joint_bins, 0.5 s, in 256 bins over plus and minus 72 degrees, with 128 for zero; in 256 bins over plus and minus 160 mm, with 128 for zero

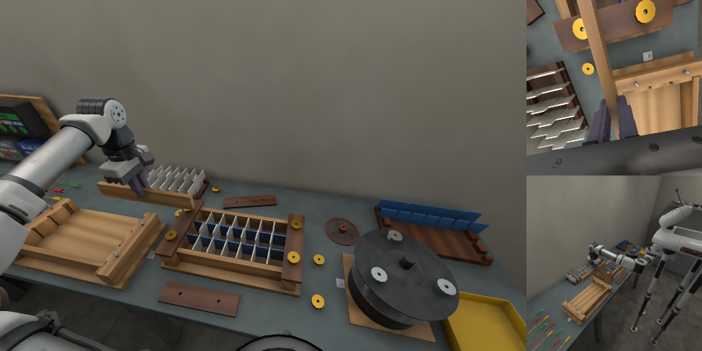R joints -95 104 82 85 76 100 -82, 592 426 1024, -1 -1 -100, -100 1 1, 11. Torso joints 607. Base. Camera 254 16 1410, 77 15 -63, 19 -98 0

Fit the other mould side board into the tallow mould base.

139 127 135 81 136 130 165 0 128 128 128 128
